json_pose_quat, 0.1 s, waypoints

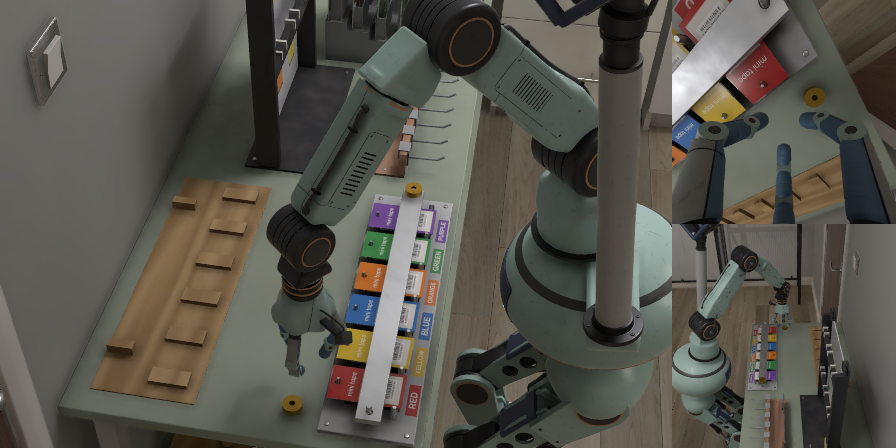R 350 307 878, 0 0 -100, 92 38 0, 41, tips 0 -29 147, 25 14 146, -25 14 146. Base. Camera 104 1310 2121, 14 -72 -68, -98 -19 0
{"arm": {"position": [0.350, 0.307, 0.878], "rotation": [0.001, 0.555, 0.832, -0.002], "gripper": 0.041, "thumb": [0.000, -0.029, 0.147], "index": [0.025, 0.014, 0.146], "middle": [-0.025, 0.014, 0.146]}, "base": [0.000, 0.000, 0.000]}

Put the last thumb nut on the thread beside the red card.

{"arm": {"position": [0.359, 0.346, 0.863], "rotation": [-0.002, 0.414, 0.910, 0.001], "gripper": 0.042, "middle": [-0.024, 0.014, 0.147]}}
